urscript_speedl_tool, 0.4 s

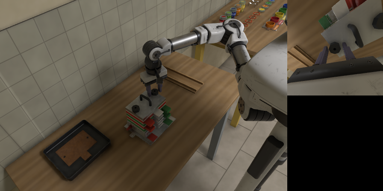R 1 695 727, 0 100 0, -88 0 -48, 46. Base. Camera 856, -5 70 71, 100 7 0

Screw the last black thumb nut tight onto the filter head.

speedl(in_tool([0.000, 0.000, 0.000, 0.00, 0.00, -2.13]), a=5)
rq_move(147)
set_base([0.000, 0.000, 0.000])
